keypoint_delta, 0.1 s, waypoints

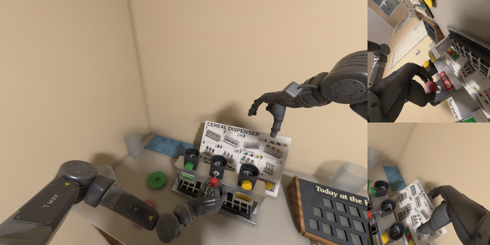R 257 237 374, -3 98 17, -24 -17 96, 89, tips 15 -6 125, 24 98 126, 6 99 126, -10 40 66, -22 39 59. L 116 492 318, 37 -2 93, -93 0 37, 26, tips 14 -25 124, 24 -66 125, 6 -67 125, -10 -43 56, -22 -42 51. Base. Head 8 32. Camera 676, 0 54 84, 100 0 0

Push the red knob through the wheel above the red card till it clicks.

R500500501501500498500501498t500500500i500501500m500501500r500500499l501501499 L502500503514500495485501506t502471490i498513496m500515494r500500500l501501501 B500500500
